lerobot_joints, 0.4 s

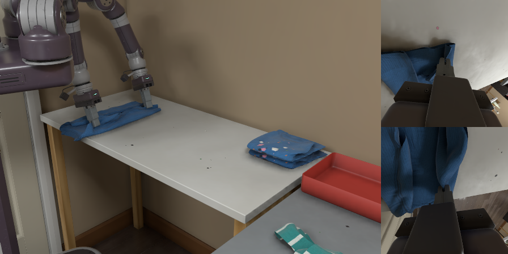R joints -66 56 44 64 -29 29 62, 249 110 34, 14 -26 -96, 49 -82 29, 4. L joints 13 69 30 57 44 34 -42, 508 204 32, 7 -39 -92, 16 -91 39, 2. Torso joints 849. Base. Camera -129 -1343 624, 44 81 -38, 88 -48 0
{"right_j1.pos": -66.3, "right_j2.pos": 56.0, "right_j3.pos": 44.0, "right_j4.pos": 64.5, "right_j5.pos": -28.6, "right_j6.pos": 29.2, "right_j7.pos": 62.2, "right_grip.pos": 4, "left_j1.pos": 13.1, "left_j2.pos": 68.8, "left_j3.pos": 29.8, "left_j4.pos": 57.1, "left_j5.pos": 44.5, "left_j6.pos": 33.8, "left_j7.pos": -42.4, "left_grip.pos": 3, "t1.pos": 848.9, "forward.pos": 0.0, "left.pos": 0.0, "turn_left.pos": 0.0}

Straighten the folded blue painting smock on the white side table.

{"right_j1.pos": -68.1, "right_j2.pos": 57.8, "right_j3.pos": 42.9, "right_j4.pos": 62.5, "right_j5.pos": -29.0, "right_j6.pos": 31.2, "right_j7.pos": 63.1, "right_grip.pos": 4, "left_j1.pos": 15.6, "left_j2.pos": 70.6, "left_j3.pos": 29.7, "left_j4.pos": 55.1, "left_j5.pos": 46.0, "left_j6.pos": 36.7, "left_j7.pos": -45.9, "left_grip.pos": 3, "t1.pos": 849.0, "forward.pos": 0.0, "left.pos": 0.0, "turn_left.pos": 0.0}
